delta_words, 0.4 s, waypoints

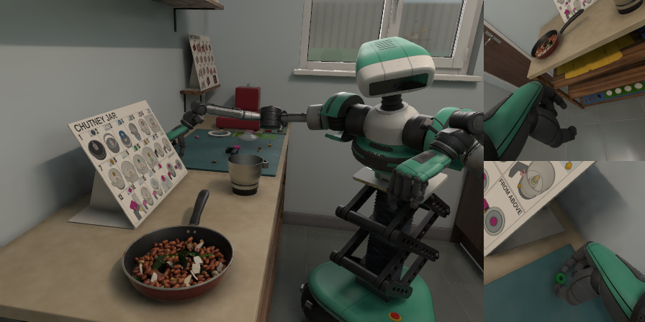R -260 419 1272, 0 100 -1, -94 -1 -34, 13, tips 15 27 124, 15 67 126, 6 43 74, -10 40 66, -21 39 60. L 389 332 707, -1 100 0, 98 0 18, 22, tips 15 -21 124, 15 -73 126, 6 -43 74, -10 -40 66, -21 -39 59. Base. Camera 1244, 1 32 95, 100 -3 0

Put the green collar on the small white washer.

R right 1 away 1 ccw 1 close 10t500506500i501490500m500500499r500500500l500500500 L up 1 tipaway 0 open 1t500501500i501500500m500500500r500500500l500499499 B500500500
